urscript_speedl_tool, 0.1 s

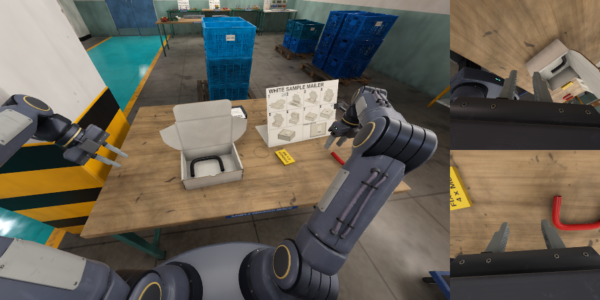R 487 476 479, -1 100 0, 97 1 25, 55. L -355 392 322, 49 87 10, 46 -36 82, 27. Base. Camera 592, 0 73 68, 100 0 0

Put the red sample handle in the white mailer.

speedl(in_tool([-0.043, 0.236, 0.020, 0.00, 0.00, 0.00]), a=5) # right
rq_move(127) # right
speedl(in_tool([-0.002, 0.002, 0.001, 0.00, 0.00, 0.00]), a=5) # left
rq_move(192) # left
set_base([0.000, 0.000, 0.00])
